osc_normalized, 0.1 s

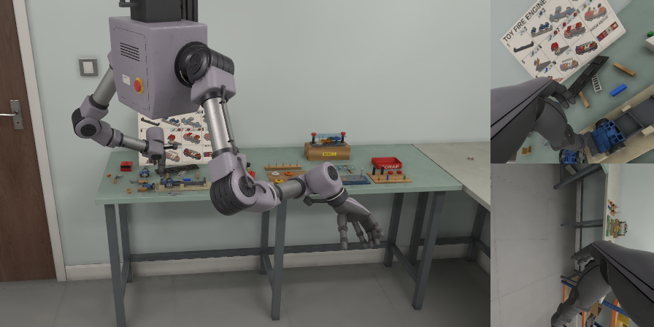R 321 -552 192, -23 -61 -76, 95 2 -30, 96, tips 15 -12 123, 26 105 124, 5 106 125, -16 106 122, -40 102 103. L 238 485 70, -1 1 -100, -50 -87 0, 62, tips 15 -8 125, 24 -85 126, 5 -85 125, -11 -40 65, -27 -37 59. Base. Camera -653 -1281 934, 56 73 -39, 80 -60 2

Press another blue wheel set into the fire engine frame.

[0.000, 0.000, 0.000, 0.000, 0.000, 0.000, -1.00, 0.000, 0.000, 0.000, 0.000, 0.000, 0.000, 0.000, 0.000, 0.000, 0.000, 0.000, 0.000, 0.000, 0.000, 0.000, -0.028, 0.153, 0.002, 0.003, 0.002, 0.006, -0.29, 0.000, 0.000, 0.000, 0.000, 0.000, 0.000, 0.000, 0.000, 0.000, 0.000, 0.000, 0.000, 0.000, 0.000, 0.000, 0.000, 0.000, 0.000]
